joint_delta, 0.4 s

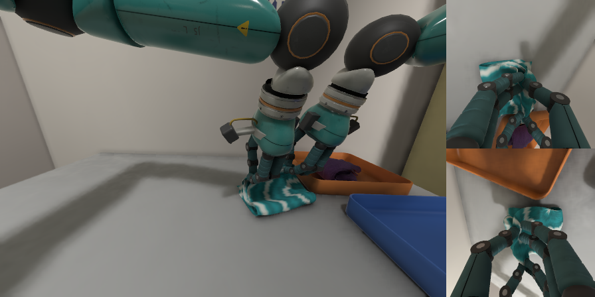R joints 94 66 -78 113 -107 59 52, 529 -117 66, 33 26 -91, -86 -33 -40, 0, tips 0 -11 145, 12 7 146, -12 4 147. L joints 109 29 -86 102 -115 89 121, 486 -29 66, 42 11 -90, 84 33 43, 0, tips 0 11 146, 12 -3 146, -12 -2 147. Torso joints 428. Base. Head 6 17. Camera 195 10 208, 95 10 -29, 10 -99 0

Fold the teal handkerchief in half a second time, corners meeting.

R464515488520381415525500t500512494i500492496m500489495 L512464445489427523567500t500486494i500509496m500511495 B500500500
